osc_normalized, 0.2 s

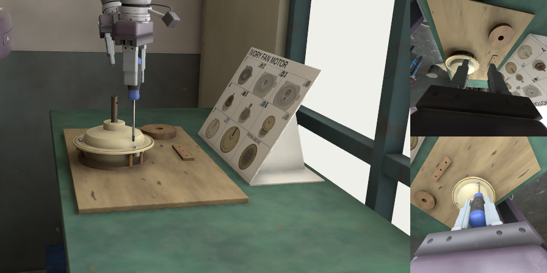R 400 -56 1033, 0 0 -100, -53 -85 -1, 27. L 418 233 1029, 8 -44 -89, 100 0 9, 42. Base. Camera 199 -1208 1238, 29 92 -27, 96 -29 6

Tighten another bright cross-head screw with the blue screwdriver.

[-0.004, 0.001, 0.002, -0.003, 0.000, 0.034, 1.00, 0.000, 0.000, 0.000, 0.000, 0.000, 0.000, 0.10, 0.000, 0.000, 0.000]
